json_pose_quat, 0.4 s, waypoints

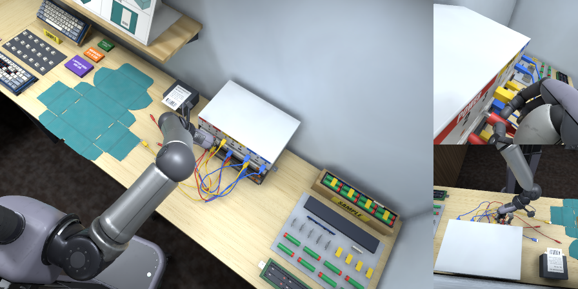R 561 -279 177, 44 -21 -87, -25 -96 11, 1, tips 14 28 91, 15 46 93, 6 38 53, -9 36 47. Base. Camera 81 -424 1130, 44 12 -89, 36 -93 5
{"arm": {"position": [0.561, -0.279, 0.177], "rotation": [0.082, 0.961, -0.109, 0.239], "gripper": 0.001, "thumb": [0.014, 0.028, 0.091], "index": [0.015, 0.046, 0.093], "middle": [0.006, 0.038, 0.053], "ring": [-0.009, 0.036, 0.047]}, "base": [0.000, 0.000, 0.000]}

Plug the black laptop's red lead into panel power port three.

{"arm": {"position": [0.565, -0.281, 0.179], "gripper": 0.000, "thumb": [0.016, 0.039, 0.085], "index": [0.017, 0.036, 0.087]}, "base": [0.000, 0.000, 0.001]}
